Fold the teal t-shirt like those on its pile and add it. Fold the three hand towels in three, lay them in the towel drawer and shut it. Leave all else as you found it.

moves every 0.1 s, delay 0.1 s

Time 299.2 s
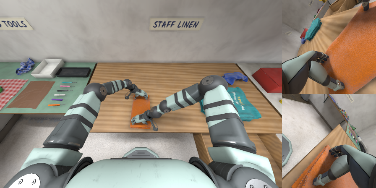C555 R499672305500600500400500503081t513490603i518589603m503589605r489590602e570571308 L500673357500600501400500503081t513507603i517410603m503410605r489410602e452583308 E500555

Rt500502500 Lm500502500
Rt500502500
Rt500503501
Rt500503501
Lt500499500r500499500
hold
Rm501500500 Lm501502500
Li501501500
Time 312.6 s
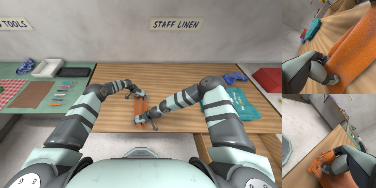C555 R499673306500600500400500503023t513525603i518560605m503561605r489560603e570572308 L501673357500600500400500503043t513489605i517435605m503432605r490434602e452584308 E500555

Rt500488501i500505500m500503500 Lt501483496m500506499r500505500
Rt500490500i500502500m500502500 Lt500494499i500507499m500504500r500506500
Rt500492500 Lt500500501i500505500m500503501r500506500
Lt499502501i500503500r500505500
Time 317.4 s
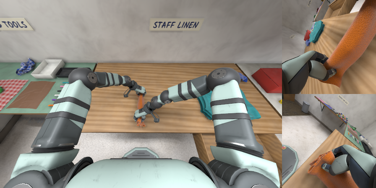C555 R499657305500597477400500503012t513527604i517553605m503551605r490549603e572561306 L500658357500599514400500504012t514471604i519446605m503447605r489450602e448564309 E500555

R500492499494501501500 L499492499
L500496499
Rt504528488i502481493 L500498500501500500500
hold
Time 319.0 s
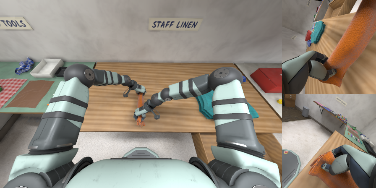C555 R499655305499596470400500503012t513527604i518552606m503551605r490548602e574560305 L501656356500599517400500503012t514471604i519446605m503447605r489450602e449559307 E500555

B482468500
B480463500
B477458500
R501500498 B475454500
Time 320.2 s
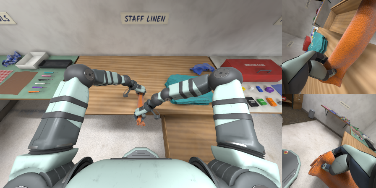C555 R499655305499596471400500503012t513527604i518552606m503551605r490548602e570560308 L500655357500599517400500503012t514471604i519446605m503447605r489450602e445559310 E500555

B465435500
B466436500
B466438500
B467440500
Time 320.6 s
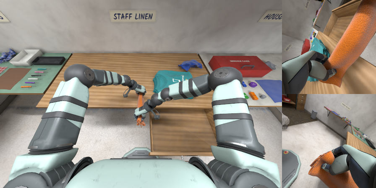C555 R498655305499596471400500503012t513527604i518552606m503551605r490548602e569560308 L500655357500599517400500503012t514471604i519446605m503447605r489450602e444559310 E500555

B469442499
B471445500
B473449500
B474453500
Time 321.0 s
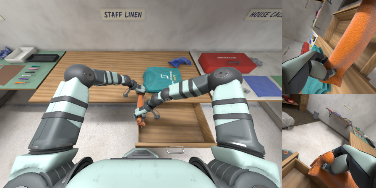C555 R498655306499596471400500503012t513527604i518552606m503551605r490548602e570560308 L500655357500599517400499503012t515471604i519446605m503447605r489450602e445559310 E500555

B477457500
B480463500
B483468500
B485473500
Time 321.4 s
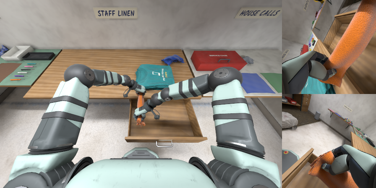C555 R498655306499596471400500503012t513527604i518552606m503551605r490548602e570561307 L500655357500599517400499503012t515471604i519446605m503447605r489450602e445559309 E500555

B488479500
B491485500
B495491500
hold
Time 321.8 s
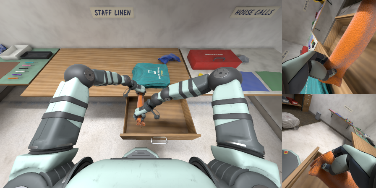C555 R498655306499596471400500503012t513527604i518552606m503551605r490548602e571561307 L500655357500599517400500503012t515471604i519446605m503447605r489450602e447559309 E500555

hold
hold
hold
hold
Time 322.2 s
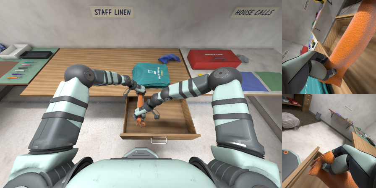C555 R499655305499596470400500503012t513527604i518552606m503551605r490548602e573560305 L500656357500599517400500503012t515471604i519446605m503447605r489450602e448559308 E500555

R501499498
R500501499 L500501498
R500507499e499508500 L499506499e500510501
R500514499e500515500 L499513499e500517500
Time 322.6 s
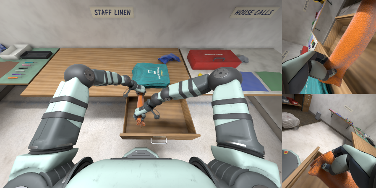C555 R498655306499596471400500503012t513527604i518552606m503551605r490548602e573561306 L500656357500599517400500503012t515471604i519446605m503447605r489450602e448560308 E500555

R500519499e500521500 L500519499e501523500
R500523499e500525501 L500523500e501527501
R500525498e498525501 L500525499e501528501
R500524498e498525501 L500524499e501527501
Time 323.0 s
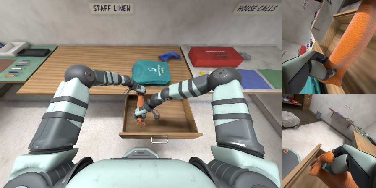C555 R499656306499596471400500503012t513527604i518552606m503551605r490548602e573560306 L500657357500599517400500503012t515471604i519446605m503447605r489450602e448559308 E500555

R499522498e499523501 L500521499e501525501
R499517499e500519500 L500516499e500521500
R500518499e500521500 L500518499e500523500
R500522498e500524500 L500521499e500526500
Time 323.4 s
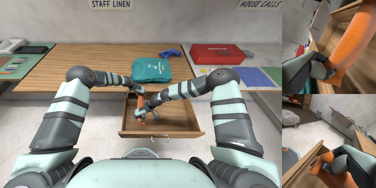C555 R498656305499596471400500503012t513527604i518552606m503551605r490548602e572560306 L500657356500599517400500503012t515471604i519446605m503447605r489450602e448559308 E500555

R500523498e499524500 L500522500e500526501
R500521499e499522500 L500520500e500524501
R500518499e500520500 L499518499e500522500
R500519498e500522500 L499519499e500523500
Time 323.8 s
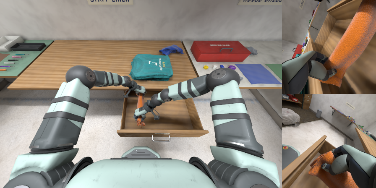C555 R499657305499596471400500503012t513527604i518552606m503551605r490548602e572561306 L500657357500599517400500503012t515471604i519446605m503447605r489450602e448560308 E500555

R500520498e500523500 L500520499e501525500
R500518499e501521500 L500518499e500523500
R500512499e501516499 L500512500e500517500
R500505499 L500505500
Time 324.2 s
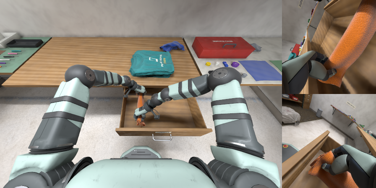C555 R499655305499596471400500503012t513527604i518552606m503551605r490548602e573560306 L500656357500599517400500503012t515471604i519446605m503447605r489450602e448559308 E500555

hold
hold
hold
hold
R498507499 L498506499
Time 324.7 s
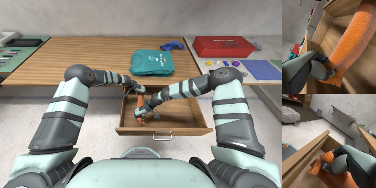C555 R499655306499596471400500503012t513527604i518552606m503551605r490548602e573560306 L500656357500599517400500503012t515471604i519446605m503447605r489450602e448559308 E500555

R497514499500499500500 L496512500
R496517499 L494515501500499500500
R496516500 L494516501
R496516499500499500500 L495515501
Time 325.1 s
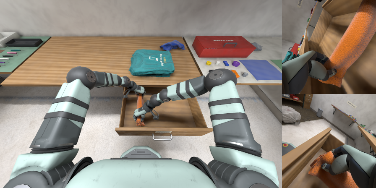C555 R498659306499596471400500502012t513527604i518552606m503551605r490548602e571564307 L499660357500599517400500503012t515471604i519446605m503447605r489450602e448563309 E500555

R497515498 L495515501501499500500
R497515499 L495514501
R496516499500499500500 L495514501
R496516499 L495515501500499499500
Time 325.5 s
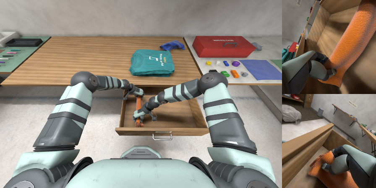C555 R496666306499596471400500502012t513527604i518552606m503551605r490548602e568569308 L497667358500599517400500502012t515471604i519446605m503447605r489450602e447569309 E500555

R497515498 L495514501
R498510498 L497508501501499500500
hold
hold
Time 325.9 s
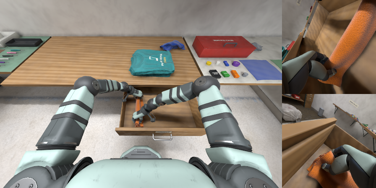C555 R495671306500596471400500501012t513527604i518552606m503551605r490548602e565573308 L495672358500599517400500501012t515471604i519446605m503447605r489450602e447574309 E500555

hold
R502502498 L502501500
R503504498 L503503501
R503505498 L503504501
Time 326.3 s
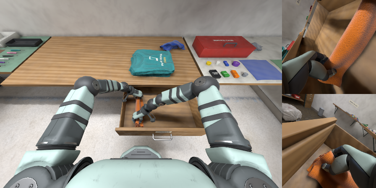C555 R495672307500596471400500501012t513527604i518552606m503551605r490548602e565574309 L495673358500599517400500501012t515471604i519446605m503447605r489450602e447575309 E500555

R503505498 L503503500
R504505498 L504503500
R504505498 L504504501
R504505498 L503505501
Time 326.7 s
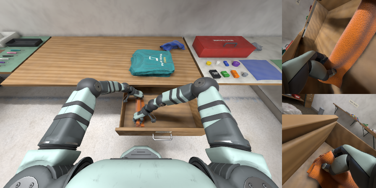C555 R496674307500596471400500501012t514527604i518552606m503551605r490548602e565575308 L497675358500599517400500501012t514471604i519446605m503447605r489450602e449578309 E500555

R504505498 L503505500
Li498518494
L500502500
hold
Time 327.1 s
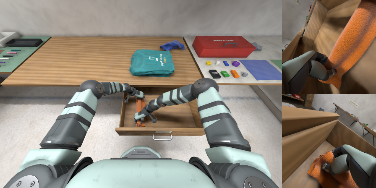C555 R497675307500596471400500501012t513527604i518552606m503551605r490548602e565576308 L498676359500598517400500501012t514471604i519446606m503447605r489450602e449579309 E500555

Lt502473488i498519493
R501502497t502528488m500491497
Rt502525490i499484494m500492497 L499502500t502474488i498518493
R501502497t502523491i499485494m500493497r500497499 Lt502475489
R500503497t501518494i499489496m501495498r500498499 L499503500t501481492i498514495m501506498r500501500
Rt500509498i499495498m501499499r500502499 Lt499494498i499506498m500502499r500498500
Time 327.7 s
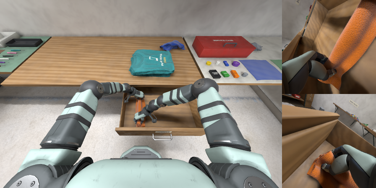C555 R497676307500596471400500501013t513526604i519552606m503551605r490549602e565576309 L498676359500598517400500501012t514471604i518446606m503447605r489450602e450580309 E500555

Rt499499500i499503499m500504500r500506500 Lt498504500i500500499m500498500r500495500
Rt499498500m500504500r500507500 Lt498505501i500499500r500495500
Ri499502500m500503500r500505500 Lt498504501
R501501498r500503500 Lt498504501i499500500m500499500r500497500
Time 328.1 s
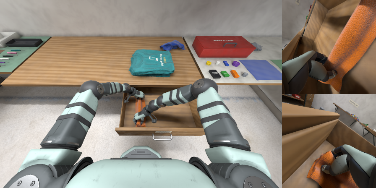C555 R497676307500596471400500500021t511522605i518556605m503556606r489556602e565577308 L498677359500598518400500501020t513476605i518444606m503444605r489444602e450580309 E500555

Rt501498499i500502499m500503499r500505500 Lt498505500i500499500m500497500r500497500
Rt502498499i500502499m500503499 Li500499499r500498500
Lt499504499i500499499m501498499
Rt502497500i500503500m500503500 L499501498i500499499
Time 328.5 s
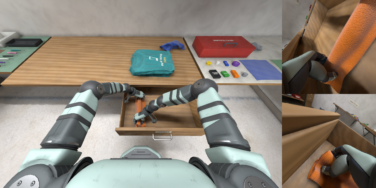C555 R497676307500596471400500500025t512521604i517558605m503559605r489560602e565577308 L498677359500598518400500501025t512480605i518442605m503442605r489442602e450580309 E500555

Rt502496500i500503500 Lt499505500i500497500m500498500r500498500
Rt502495500m500502500r500502500 Lt499506500i500496500m500497500r500496500
Rt502494500i500502500m500502500r500503500 Lt500507500i500494500m500496500r500495500
Rt502494501i500502500m500503500r500503500 Lt500506500m500497500
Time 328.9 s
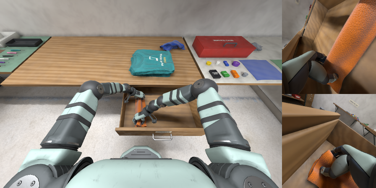C555 R497676306500596471400500500032t513517604i517562605m503561605r489561602e565577308 L498677359500598518400500500033t512484604i518438605m504439605r489439602e450580309 E500555

Rt501492501i500504500m500504500r500504500 Lt501507500i500496500m500496500r500496500
Li500499500
hold
Rt500496500i500502500m500502500r500503500 Lt500500501i500498500m500497500r500497500
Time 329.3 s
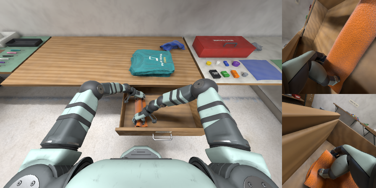C555 R497676306500596471400500500043t514510604i517566605m503565605r489566602e565577308 L498677359500598517400500500045t512492604i518434605m504435605r489435602e450580309 E500555

Rt500495500i500503500m500503500r500503500 Lt500498500r500497500
Lt500499500i500497500m500497500r500497500
Rt500495499i500504500m500504500r500504500 Lt500501500i500496500m500496500r500496500
Rt499496499
Rt499497500
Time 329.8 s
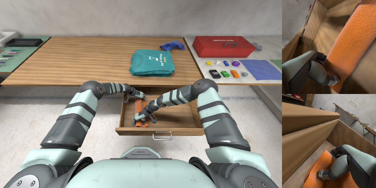C555 R497676306500596471400500501051t514506604i517570605m503569605r489570602e565577308 L498677359500598517400500500048t512491604i518430605m504430605r489430602e450580309 E500555

Rt499496500i500503500m500503500r500503500 Lt500501500
Rm500503500r500503500 Lt500503500i500497500m500497500r500497500
hold
Rt500499500
Rt500498500i500502500m500502500r500502500
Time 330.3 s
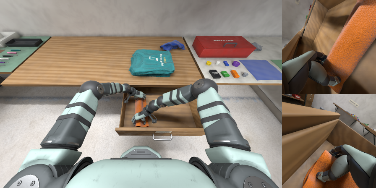C555 R497676306500596471400500501058t513502604i518573605m503573605r489574602e565577308 L498677359500598517400500500055t512494604i518427605m504427605r489427602e450580309 E500555

Rt500497500i500503500m500503500r500503500 Lt500503500i500497500m500497500r501497500
hold
Rt500498500
Ri500501500m500501500r500501500 Lr500499500
Rt500496500i500503500m500503500r500503500 Lt500503500i500497500m500497500r500497500
Lt500503500
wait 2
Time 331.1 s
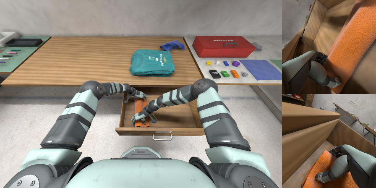C555 R497676306500596471400500501068t513498604i518578605m503578605r489579602e565577308 L498677359500598517400500500064t512499605i518422605m504422605r490422602e450580309 E500555

Rt499500500
Rt499499500i500502500m500502500r500502500 Lt500501500i500499500m500499500r500499500
Rt500498500i500503500m500503500r500503500 Lt500503500i500497500m500497500r500497500
hold
hold
Rt500499500i500501500m500501500r500501500
Rt500497500i500503500m500503500r500503500 Lt500503500i500497500m500497500r500497500
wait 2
Rt500498499i500501500m500501500
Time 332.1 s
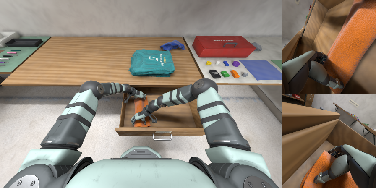C555 R497676306500596471400500501078t513493604i518584605m503584605r489585602e565577308 L498677359500598517400500500077t512505604i518416605m503416605r490416602e450580309 E500555

Rt500497498i500503500m500503500r500503500 Lt500503499i500497500m500497500r500497500
hold
Rt500499499i500501500 Lt500502500
hold
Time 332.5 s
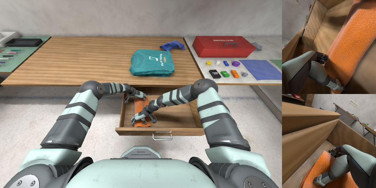C555 R497676306500596471400500501081t513491603i518587605m503586605r489587602e565577308 L498677359500598517400500500081t512508604i518413605m503413605r490413602e450580309 E500555

Rt500502500
Rt501503501
Rt501505501
hold
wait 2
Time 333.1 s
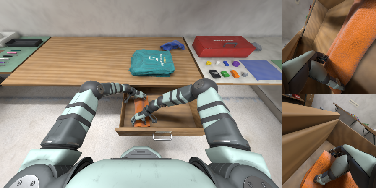C555 R498676306500596471400500501079t514496604i518587605m503587605r489587602e565577308 L498677359500598517400500500081t512508604i518413605m503413605r490413602e450580309 E500555

hold
hold
Rt499500500
hold
hold
hold
hold
hold
hold
hold
hold
hold
hold
Rt499501500
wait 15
Rt500501500
hold
hold
hold
hold
hold
hold
hold
hold
hold
Rt500502501i500498500m501498500r501497500 Lt500501500m500499500r500499500
Rt500499500i500501499m501501500r501501500 Lt500503499i500498499m500497500r500497500
Rt500498500i500503499m500503500r500503500
hold
hold
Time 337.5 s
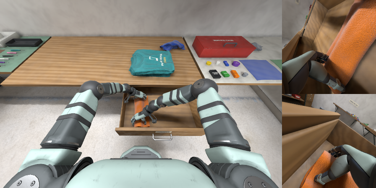C555 R497676306500596471400500501080t513495604i518587604m504587605r490588602e565577308 L498677359500598517400500500081t512511603i518412604m503411605r490410602e450580309 E500555

hold
hold
hold
hold
hold
Rt501499500
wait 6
Rt500501500
hold
hold
Rt499500499
hold
Rt499500500
